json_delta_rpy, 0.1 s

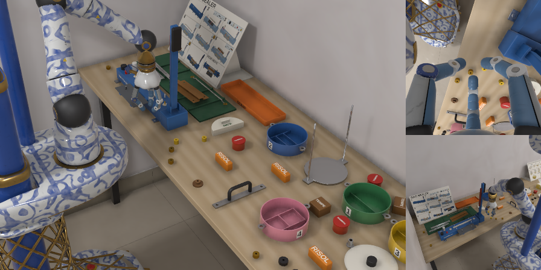R 364 102 147, -1 0 -100, 99 -15 -1, 28, tips 0 -22 146, 19 11 147, -19 11 147. Base. Camera -362 -1479 1245, 42 70 -58, 86 -52 0

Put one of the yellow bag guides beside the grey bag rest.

{"arm": {"position": {"x": 0.1, "y": -0.4, "z": 0.1}}, "base": {"forward": -3.6, "left": -17.7, "turn_left": 0.0}}
